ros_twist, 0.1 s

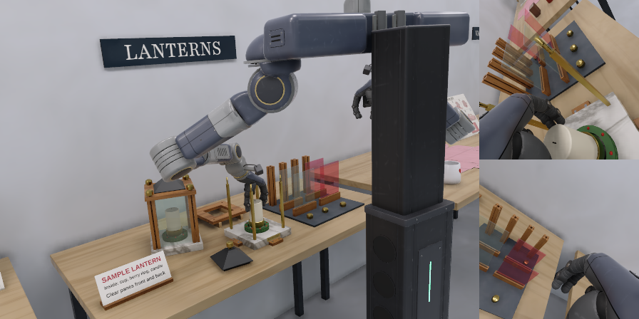R 379 -391 373, 0 0 -100, 100 3 0, 47, tips 15 15 124, 24 75 125, 6 79 125, -10 40 66, -22 39 59. L 453 65 114, 9 4 -100, -31 95 1, 57, tips 15 -10 125, 24 -82 125, 7 -82 126, -10 -42 58, -22 -41 53. Base. Camera -669 716 591, 86 -46 -23, -49 -87 -8

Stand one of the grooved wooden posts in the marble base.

right_twist: {linear: {x: 0.151, y: 0.147, z: -0.085}, angular: {x: -0.01, y: -0.01, z: 0.08}}
right_gripper: {position: 0.042}
right_thumb: {thumb_x: 0.000, thumb_y: 0.000, thumb_z: 0.000}
right_index: {index_x: 0.000, index_y: -0.011, index_z: 0.000}
right_middle: {middle_x: 0.000, middle_y: 0.000, middle_z: 0.000}
right_ring: {ring_x: 0.000, ring_y: 0.000, ring_z: 0.000}
right_little: {little_x: 0.000, little_y: 0.000, little_z: 0.000}
left_twist: {linear: {x: 0.002, y: -0.001, z: 0.096}, angular: {x: 0.00, y: 0.00, z: 0.00}}
left_gripper: {position: 0.062}
left_thumb: {thumb_x: 0.000, thumb_y: 0.000, thumb_z: 0.000}
left_index: {index_x: 0.000, index_y: 0.000, index_z: 0.000}
left_middle: {middle_x: 0.000, middle_y: 0.000, middle_z: 0.000}
left_ring: {ring_x: 0.000, ring_y: 0.007, ring_z: 0.019}
left_little: {little_x: 0.005, little_y: 0.005, little_z: 0.019}
cmd_vel: {linear: {x: 0.000, y: 0.000}, angular: {z: 0.00}}
